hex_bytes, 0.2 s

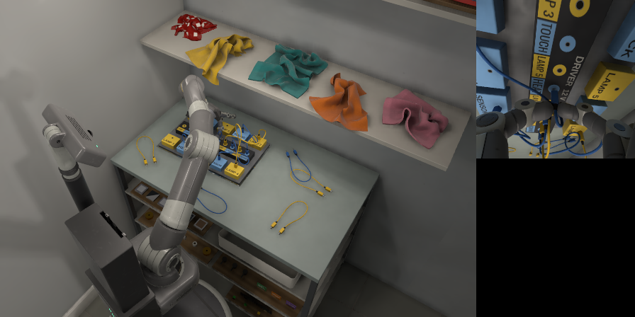R -80 1310 1317, 38 92 -8, 36 -7 93, 4, tips 0 -16 158, 30 125 157, 0 12 161, -30 121 160. Base. Camera 1381, 0 74 67, 100 0 0

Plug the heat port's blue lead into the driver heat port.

80D7FB7FB800800800FF28008787B58007D583180074277C8007CC82C800800800
